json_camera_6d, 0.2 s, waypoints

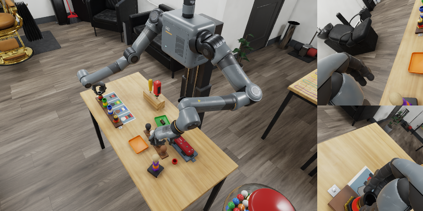R -452 -100 1508, -8 76 64, 70 -42 58, 23, tips 17 26 123, 25 65 125, 6 66 124, -14 43 57. L 19 174 941, -2 72 69, 100 8 -5, 58, tips 17 -10 124, 27 -84 125, 6 -85 125, -13 -40 66. Base. Camera 1064, 1 -72 -69
{"right": {"position": [-0.452, -0.100, 1.508], "rotation": [-0.707, -0.497, 0.503, 0.703, -0.418, 0.575], "gripper": 0.023, "thumb": [0.017, 0.026, 0.123], "index": [0.025, 0.065, 0.125], "middle": [0.006, 0.066, 0.124], "ring": [-0.014, 0.043, 0.057]}, "left": {"position": [0.019, 0.174, 0.941], "rotation": [0.092, -0.690, 0.718, 0.996, 0.075, -0.055], "gripper": 0.058, "thumb": [0.017, -0.010, 0.124], "index": [0.027, -0.084, 0.125], "middle": [0.006, -0.085, 0.125], "ring": [-0.013, -0.040, 0.066]}, "base": [0.000, 0.000, 0.000]}

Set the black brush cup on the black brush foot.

{"right": {"position": [-0.451, -0.099, 1.510], "rotation": [-0.673, -0.518, 0.528, 0.736, -0.394, 0.551], "gripper": 0.008, "thumb": [0.025, 0.074, 0.097], "index": [0.023, 0.037, 0.112], "middle": [0.006, 0.044, 0.113], "ring": [-0.014, 0.043, 0.057]}, "left": {"position": [0.019, 0.173, 0.941], "rotation": [0.092, -0.690, 0.718, 0.996, 0.075, -0.056], "gripper": 0.058, "thumb": [0.017, -0.010, 0.124], "index": [0.027, -0.084, 0.125], "middle": [0.006, -0.085, 0.125], "ring": [-0.013, -0.040, 0.066]}, "base": [0.000, 0.000, 0.000]}
